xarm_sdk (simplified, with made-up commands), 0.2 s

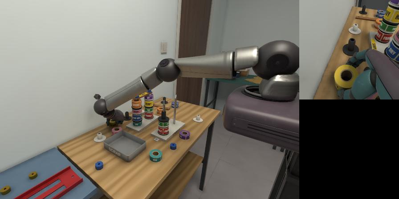R 751 96 828, 50 -7 -86, -14 -99 0, 52, tips 15 11 125, 24 78 125, 6 78 125, -10 40 66, -21 39 59. Base. Camera 61 599 1283, 59 -73 -35, -78 -63 0
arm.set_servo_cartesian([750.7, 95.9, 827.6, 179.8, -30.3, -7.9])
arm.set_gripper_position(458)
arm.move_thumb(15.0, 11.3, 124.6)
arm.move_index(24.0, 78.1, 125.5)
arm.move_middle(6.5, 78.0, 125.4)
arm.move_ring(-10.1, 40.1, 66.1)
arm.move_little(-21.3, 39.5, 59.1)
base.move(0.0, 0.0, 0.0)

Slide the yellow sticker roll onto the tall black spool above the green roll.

arm.set_servo_cartesian([750.5, 96.0, 827.2, 179.8, -30.2, -7.9])
arm.set_gripper_position(322)
arm.move_thumb(15.0, 19.5, 124.1)
arm.move_index(23.1, 74.9, 125.0)
arm.move_middle(6.4, 74.9, 124.9)
arm.move_ring(-10.1, 40.1, 64.1)
arm.move_little(-21.2, 39.5, 58.1)
